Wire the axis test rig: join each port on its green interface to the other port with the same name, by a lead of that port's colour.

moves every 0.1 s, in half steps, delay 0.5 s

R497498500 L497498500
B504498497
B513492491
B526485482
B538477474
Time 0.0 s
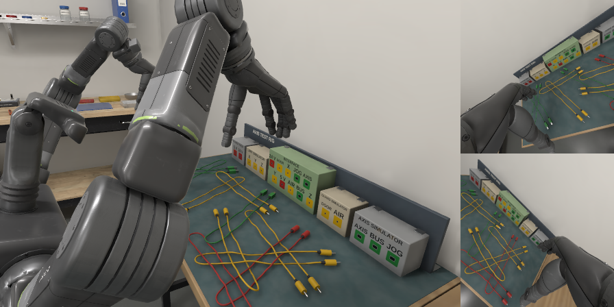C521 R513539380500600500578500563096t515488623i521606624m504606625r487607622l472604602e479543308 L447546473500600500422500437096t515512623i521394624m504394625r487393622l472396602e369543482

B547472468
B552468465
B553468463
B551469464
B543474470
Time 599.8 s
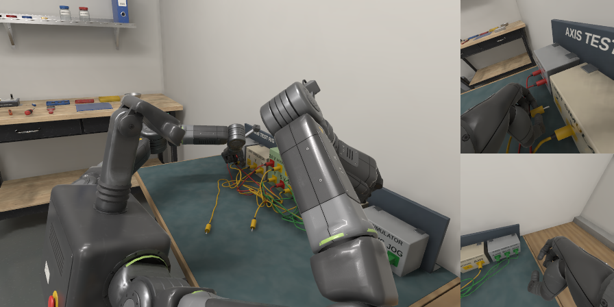C521 R558565377514588546595500470013t517527606i518567608m506544575r490540567l479539560e536567298 L514626550531593518550500413003t518466606i518442608m506455562r490457556l478458551e433581503

hold
L511502506
L521506511
L521506511
L515500509500500500500
L510496507
L510496507
L508498503
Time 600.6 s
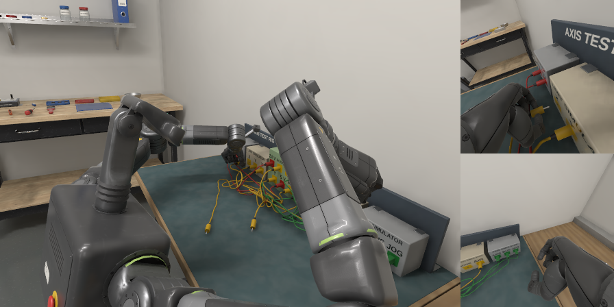C521 R558565377514588546595500470013t517527606i518567608m506544575r490540567l479539560e536567298 L514626550531593518550500413003t518466606i518442608m506455562r490457556l478458551e434581503

hold
Lt501491496i502510495
Lt501490495i502511494
L500498500t502488494i503512493
Lt502487493i503514492
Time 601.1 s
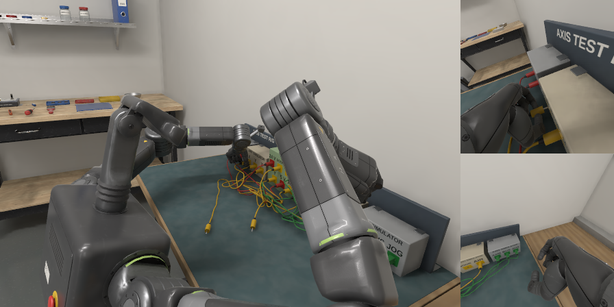C521 R558565377514588546595500470013t517527606i518567608m506544575r490540567l479539560e536567298 L518627552531593518550500413003t518466606i518442608m506455562r490457556l478458551e439583501

Lt502486493i501515491
Lt502485492i499516490
hold
hold
hold
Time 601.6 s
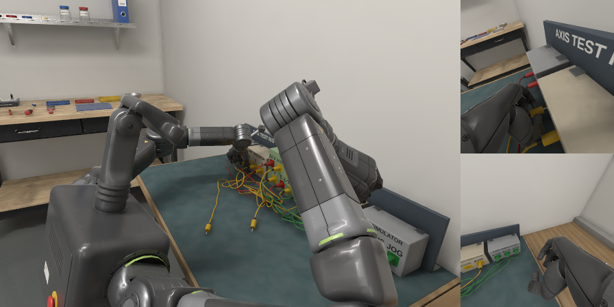C521 R558565377514588546595500470013t517527606i518567608m506544575r490540567l479539560e536567298 L519627553531593518550500413003t517466606i520442608m506455562r490457556l478458551e440583501

L506498499500498500500t503483491i502518489
L510498500500496500500t504477486i504523484
L513498500t504476485i504523483
L513498500i505524483
L513498503t505476485
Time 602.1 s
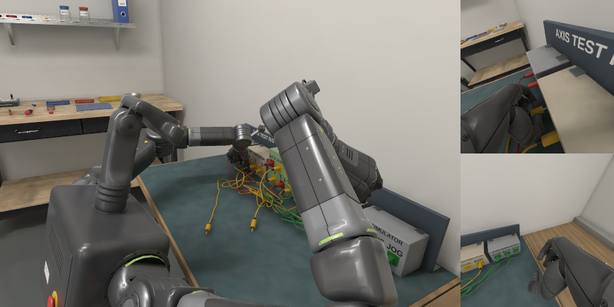C521 R558565377514588546595500470013t517527606i518567608m506544575r490540567l479539560e536567298 L519627553531593518550500414002t517465606i520442608m506455562r490457556l478458551e440583501

L516498502
L519500502
L520500503
hold
Lt505477485
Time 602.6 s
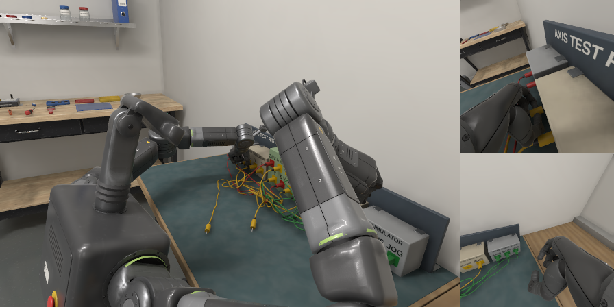C521 R558565377514588546595500470013t517527606i518567608m506544575r490540567l479539560e536567298 L520627553530593519552500415001t517465605i518442608m506455562r490457556l478458551e443583500

hold
hold
hold
hold
L514498498
